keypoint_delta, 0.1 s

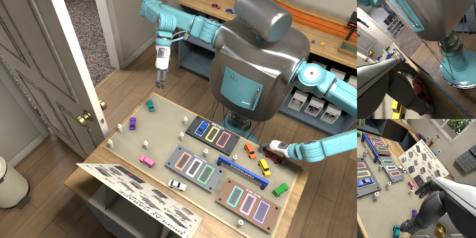R -43 800 804, 0 100 0, -21 0 -98, 80, tips 15 0 124, 21 94 125, 4 94 125. L 440 1027 554, 0 100 0, 74 0 -67, 83, tips 15 2 125, 21 -96 125, 4 -96 125. Base. Camera 1910, 2 81 59, 100 -2 0

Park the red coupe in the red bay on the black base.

R500500500501500505499500496t500500500i500500500m500500500 L500501500495500504505501495t500495500i500506500m500505500 B500500500
